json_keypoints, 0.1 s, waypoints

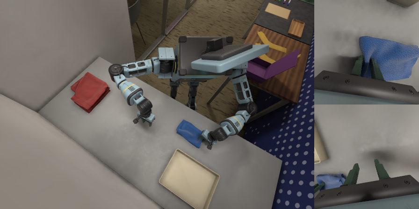R 438 -382 937, 19 4 -98, -54 -83 -14, 46. L 539 32 802, -3 -31 -95, -65 -72 25, 23. Base. Camera 749 -358 1907, -42 5 -90, 3 100 4
{"right": {"points": [415.7, -386.8, 1054.4, 455.9, -354.8, 941.1, 420.2, -409.2, 932.1]}, "left": {"points": [542.6, 68.6, 915.8, 525.2, 16.5, 806.9, 553.2, 47.5, 796.1]}, "base": [0.0, 0.0, 0.000]}

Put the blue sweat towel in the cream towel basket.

{"right": {"points": [416.3, -386.4, 1054.4, 456.3, -355.0, 940.9, 420.3, -409.1, 932.2]}, "left": {"points": [538.1, 64.2, 913.9, 523.4, 15.0, 804.0, 546.8, 41.2, 795.1]}, "base": [0.3, 0.3, 0.001]}
